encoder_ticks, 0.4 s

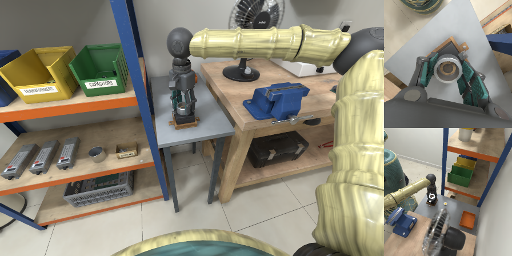R joints 116 42 77 112 110 88 -60, 661 -113 82, 0 0 -100, 80 61 0, 56. Torso joints 415. Base. Camera 132 -21 450, 72 -17 -67, -23 -97 0
3370,2523,2930,3318,3296,3051,1366,56,415,0,0,2048

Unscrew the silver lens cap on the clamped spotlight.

3331,2529,2979,3319,3277,3079,835,46,416,0,0,2048
